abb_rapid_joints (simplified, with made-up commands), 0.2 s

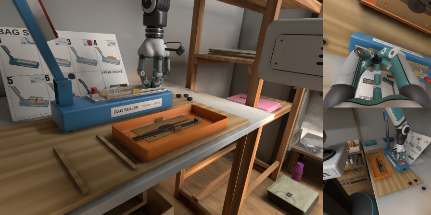R joints -9 37 104 0 38 -49, 580 83 112, -1 0 -100, 52 85 -1, 19, tips 0 -17 146, 16 -6 146, 10 14 145, -10 15 146, -17 -5 146. Torso joints 785. Base. Camera 34 494 264, 72 -61 -33, -63 -78 6
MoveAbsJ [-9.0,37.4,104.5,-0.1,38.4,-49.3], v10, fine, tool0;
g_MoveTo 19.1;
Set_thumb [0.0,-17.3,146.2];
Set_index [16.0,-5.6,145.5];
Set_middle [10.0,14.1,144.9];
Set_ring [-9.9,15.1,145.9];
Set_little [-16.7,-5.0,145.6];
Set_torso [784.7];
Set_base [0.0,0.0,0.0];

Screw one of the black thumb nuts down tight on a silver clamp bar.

MoveAbsJ [-9.0,37.4,104.4,0.1,38.6,-22.5], v10, fine, tool0;
g_MoveTo 4.2;
Set_thumb [0.0,-7.5,141.2];
Set_index [3.9,0.2,138.5];
Set_middle [3.8,4.2,138.9];
Set_ring [-3.9,1.2,137.9];
Set_little [-4.6,-1.4,138.5];
Set_base [0.0,0.2,0.0];
